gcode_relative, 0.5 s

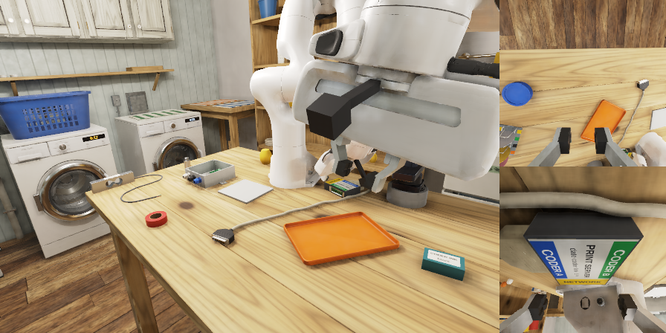R 32 -198 53, -17 -47 -86, 94 -34 0, 80. L 521 50 268, 11 -20 -97, -13 -97 19, 26. Camera 811 155 383, -69 -65 -33, -67 74 -7

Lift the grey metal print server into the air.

T1 G91 G1 X-2.4 Y-3.1 Z-22.5
T2 G91 G1 X-66.4 Y46.6 Z15.4 A-2.9 B-0.6 C3.8 S26.2
